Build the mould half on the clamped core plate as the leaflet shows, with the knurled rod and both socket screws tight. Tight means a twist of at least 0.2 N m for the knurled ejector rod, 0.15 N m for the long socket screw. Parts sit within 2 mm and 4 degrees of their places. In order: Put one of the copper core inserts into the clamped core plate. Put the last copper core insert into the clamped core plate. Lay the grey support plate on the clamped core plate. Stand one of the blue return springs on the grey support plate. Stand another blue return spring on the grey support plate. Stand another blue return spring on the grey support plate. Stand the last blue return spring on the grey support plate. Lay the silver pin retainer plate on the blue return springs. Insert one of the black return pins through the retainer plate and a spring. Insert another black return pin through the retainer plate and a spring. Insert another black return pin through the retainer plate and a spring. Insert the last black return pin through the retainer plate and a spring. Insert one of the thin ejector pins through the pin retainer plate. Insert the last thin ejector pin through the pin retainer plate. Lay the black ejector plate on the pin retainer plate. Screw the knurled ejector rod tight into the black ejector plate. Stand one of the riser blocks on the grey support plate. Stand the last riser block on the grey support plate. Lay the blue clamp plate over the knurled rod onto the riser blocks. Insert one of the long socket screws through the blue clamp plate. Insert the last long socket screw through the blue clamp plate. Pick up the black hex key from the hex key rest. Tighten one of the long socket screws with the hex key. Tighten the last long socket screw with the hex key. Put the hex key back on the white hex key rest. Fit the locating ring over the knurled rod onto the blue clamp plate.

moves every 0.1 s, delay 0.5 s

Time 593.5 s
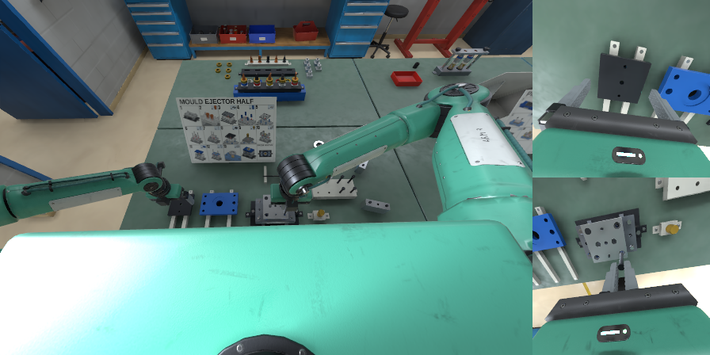C561 R520643305500600500600500501012e607569332 L411676322501600500600499502110e347575271 E498561

R501503499
R501503499
R501503499
R500504498
R500505498
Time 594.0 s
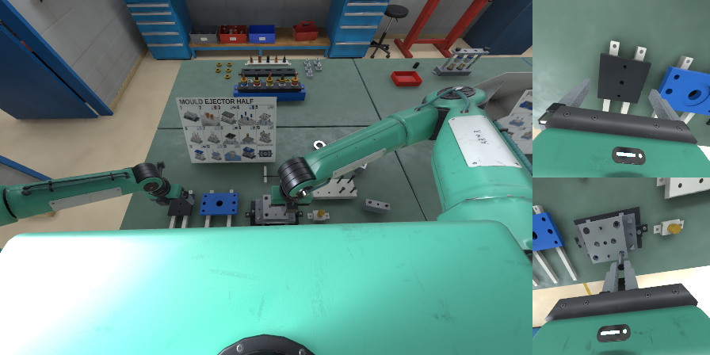C561 R520645304500600500600500501012e607571332 L411676322501600500600499502110e347575271 E498561

R501505499
R501505499
R501505499
R501505499
R501505499
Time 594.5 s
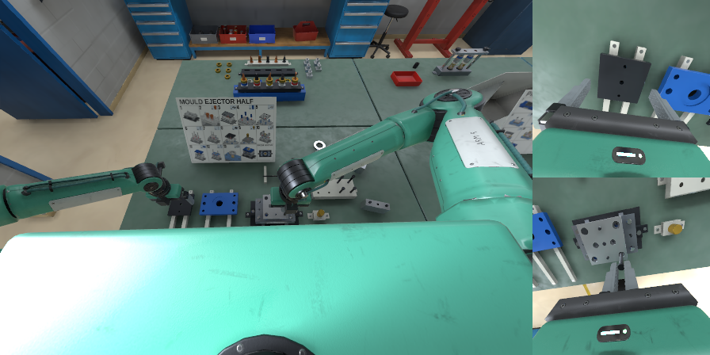C561 R520647304500600500600500501012e606572332 L411676322500600500600500502110e347575271 E498561

R501505499
R501505499
R501505499
R501505499
R501505499
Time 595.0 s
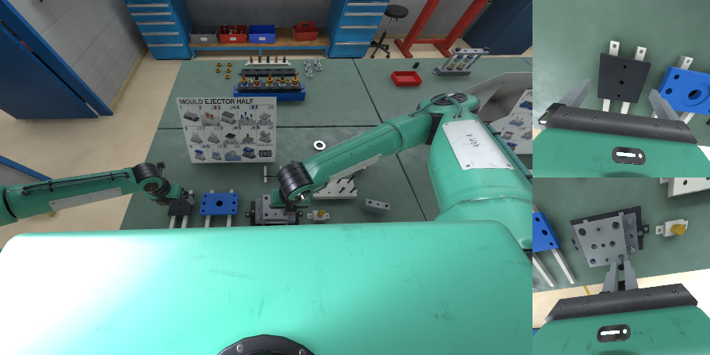C561 R520650304500600500600500501012e606574331 L411676322501600500600499502110e347575271 E498561

R501505499
R501505499
R501505499
R501505499
R501505499
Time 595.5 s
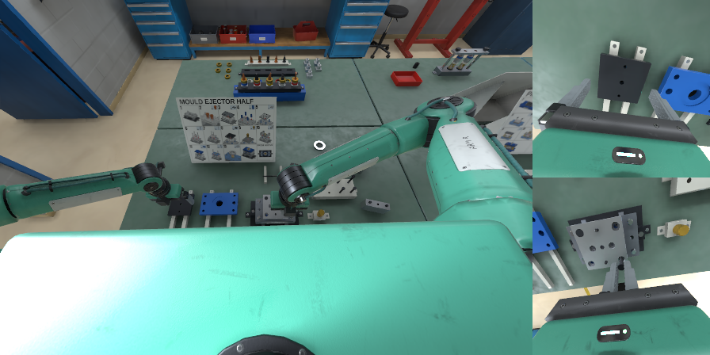C561 R520653304500600500600500501012e606576331 L411676322501600500600499502110e347575271 E498561

R501505499
R501505499
R501505499
R501505499
R501504499
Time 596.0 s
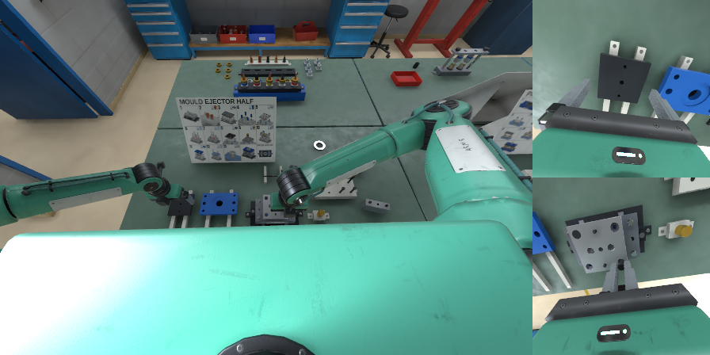C561 R520656304500600500600500501012e606578331 L411676322501600500600499502110e347575271 E498561

hold
hold
hold
hold
hold
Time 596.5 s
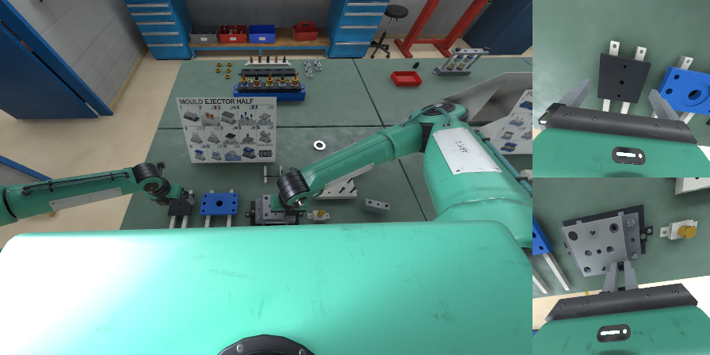C561 R521660304500600500600500501012e606580330 L411676322501600500600499502110e347575271 E498561

hold
hold
R501499499500500500520
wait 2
R501500499
R502496500
R505486501
R515483506
R535493515
